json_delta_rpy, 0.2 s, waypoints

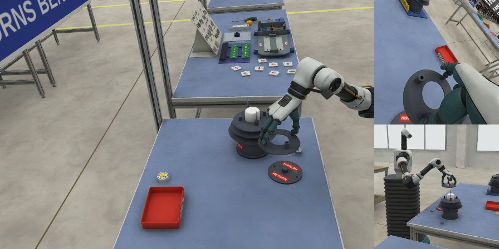R 491 -378 232, 0 0 -100, 98 21 0, 96, tips 17 -4 124, 23 125 114, 3 118 125, -10 40 67, -21 39 60. Base. Camera 881 477 923, -8 -83 -56, -98 17 -12

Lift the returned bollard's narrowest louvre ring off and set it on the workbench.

{"arm": {"position": {"x": -3.4, "y": 71.1, "z": -56.7}, "rotation": {"roll": -0.2, "pitch": 0.1, "yaw": -1.7}, "thumb": {"thumb_x": -1.5, "thumb_y": 4.5, "thumb_z": 0.7}, "index": {"index_x": -0.2, "index_y": -1.0, "index_z": 0.4}, "middle": {"middle_x": 0.8, "middle_y": -13.9, "middle_z": 3.6}, "ring": {"ring_x": 0.1, "ring_y": 0.1, "ring_z": -0.7}, "little": {"little_x": -0.2, "little_y": 0.1, "little_z": -0.6}}, "base": {"forward": 1.0, "left": 0.3, "turn_left": 0.0}}
